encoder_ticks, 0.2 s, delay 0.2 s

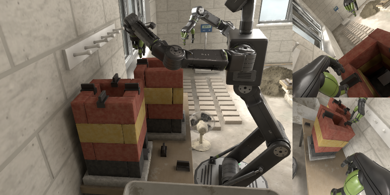R joints 85 83 -51 117 116 -84 -14, 355 -301 462, 0 0 -100, 58 81 0, 44, tips 15 6 125, 15 87 125, 6 44 74, -10 40 66, -21 39 59. L joints 95 24 -59 57 103 -94 -43, 567 110 486, 0 0 -100, -14 99 -1, 31, tips 15 -24 125, 23 -69 125, 6 -70 125, -10 -41 66, -21 -38 58. Torso joints 461. Base. Camera 155 1264 813, 30 -85 -44, -95 -30 -7
3013,2993,1469,3378,3369,1087,1885,44,15,6,125,15,87,125,6,44,74,-10,40,66,-21,39,59,3134,2319,1378,2701,3223,976,1563,31,15,-24,125,23,-69,125,6,-70,125,-10,-41,66,-21,-38,58,461,0,0,2048

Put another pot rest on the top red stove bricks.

3013,2992,1469,3378,3368,1087,1885,44,15,6,125,15,87,125,6,44,75,-10,40,65,-21,39,59,3160,2306,1383,2671,3222,957,1567,31,15,-23,124,23,-69,125,6,-70,126,-10,-40,66,-21,-39,59,461,0,0,2048
